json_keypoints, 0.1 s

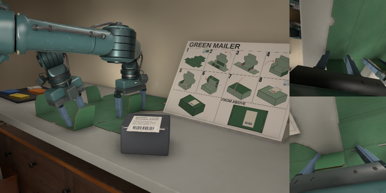R 582 -139 877, 4 1 -100, -100 1 -4, 110. L 364 -104 894, 34 -2 -94, 94 0 34, 50. Base. Camera -121 -818 1159, 73 64 -23, 66 -75 0
{"right": {"points": [577.5, -140.0, 997.2, 646.8, -139.3, 879.7, 516.9, -138.2, 874.9]}, "left": {"points": [322.7, -102.1, 1006.3, 396.5, -104.1, 905.5, 330.8, -104.3, 881.6]}, "base": [0.0, 0.0, 0.000]}

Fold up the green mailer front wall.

{"right": {"points": [575.8, -139.7, 992.0, 644.9, -139.0, 874.4, 515.4, -138.1, 869.8]}, "left": {"points": [319.5, -101.9, 1011.5, 397.1, -104.1, 913.5, 332.2, -104.4, 887.2]}, "base": [-0.2, 0.1, 0.000]}
